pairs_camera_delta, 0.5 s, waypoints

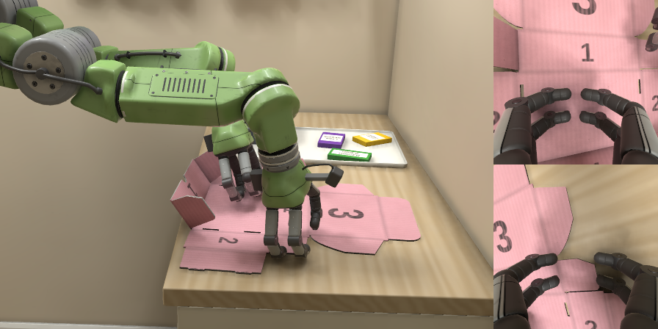R 86 123 1061, 23 85 48, -30 53 -79, 48, tips 18 -32 131, 18 32 130, -18 37 131, -18 -32 131. L 6 63 1225, 29 95 9, -17 15 -98, 12, tips 18 14 131, 18 -14 130, -18 -14 130, -18 14 130. Base. Camera 481, 3 -94 -34

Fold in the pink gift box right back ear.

R: position x=+1 y=-18 z=+1 rotation rx=+0.4 ry=+0.2 rz=+0.3 thumb thumb_x=+0 thumb_y=+0 thumb_z=+0 index index_x=+0 index_y=+0 index_z=+0 middle middle_x=+0 middle_y=-12 middle_z=-1 ring ring_x=+0 ring_y=+0 ring_z=+0 | L: position x=-1 y=+13 z=+5 rotation rx=-0.5 ry=+0.1 rz=+0.0 grip=-1 thumb thumb_x=+0 thumb_y=+0 thumb_z=+0 index index_x=+0 index_y=+0 index_z=+0 middle middle_x=+0 middle_y=-16 middle_z=+10 ring ring_x=+0 ring_y=+1 ring_z=+0 | base forward=+0 left=+0 turn_left=+0.0
